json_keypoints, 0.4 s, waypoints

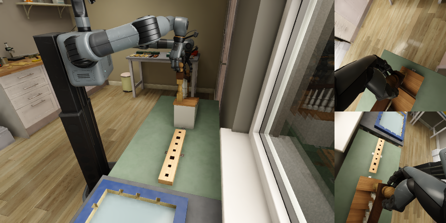R 547 47 432, 27 39 -88, -62 -63 -47, 45, tips 17 16 124, 26 77 124, 6 78 125, -13 41 67. L 666 394 283, 28 -39 -88, 65 -60 47, 45, tips 17 -16 123, 26 -77 125, 6 -78 125, -13 -40 67. Base. Camera 391 -958 703, 6 86 -50, 100 -8 -2
{"right": {"points": [514.8, -0.1, 537.6, 567.6, 67.0, 447.3, 527.2, 26.1, 416.7], "thumb": [16.9, 15.8, 123.6], "index": [26.3, 77.3, 124.4], "middle": [5.6, 77.6, 124.9], "ring": [-13.1, 40.6, 66.7]}, "left": {"points": [631.8, 440.7, 388.7, 686.6, 374.8, 298.5, 644.6, 414.0, 267.9], "thumb": [16.9, -15.9, 123.4], "index": [26.3, -77.4, 125.0], "middle": [5.6, -77.5, 124.7], "ring": [-13.1, -40.2, 66.5]}, "base": [0.0, 0.0, 0.000]}

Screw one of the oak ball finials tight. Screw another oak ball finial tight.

{"right": {"points": [513.6, 1.4, 537.7, 562.6, 63.9, 444.3, 530.5, 32.5, 420.3], "thumb": [16.9, 23.0, 123.6], "index": [26.0, 70.5, 124.4], "middle": [5.6, 67.3, 124.0], "ring": [-13.2, 40.6, 66.8]}, "left": {"points": [633.0, 441.2, 389.1, 681.8, 378.9, 295.5, 650.4, 409.8, 271.9], "thumb": [17.0, -23.1, 123.5], "index": [24.9, -67.0, 125.0], "middle": [5.6, -68.9, 124.7], "ring": [-13.1, -40.2, 66.6]}}
